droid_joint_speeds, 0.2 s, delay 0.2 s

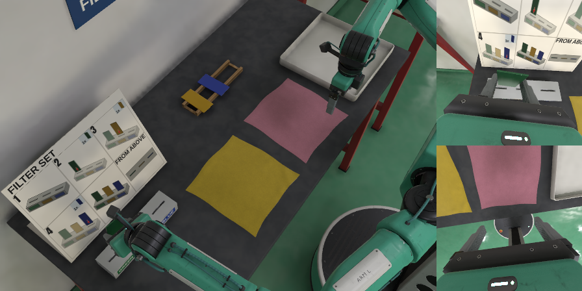R joints 103 21 -80 116 -73 97 -83, 420 -9 206, 0 0 -100, 0 -100 0, 110. L joints 79 77 -70 73 91 -53 -14, 690 689 156, 71 -2 -71, -10 -99 -7, 50. Torso joints 564. Base. Camera 191 919 1267, 33 -45 -83, -81 -59 0

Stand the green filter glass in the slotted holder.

[0.00, 0.00, 0.00, 0.00, 0.00, 0.00, 0.00, 0.00, -0.11, 0.01, -0.01, -0.03, 0.07, 0.11, -0.04, 0.63, 0.000, 0.000, 0.000, 0.00]
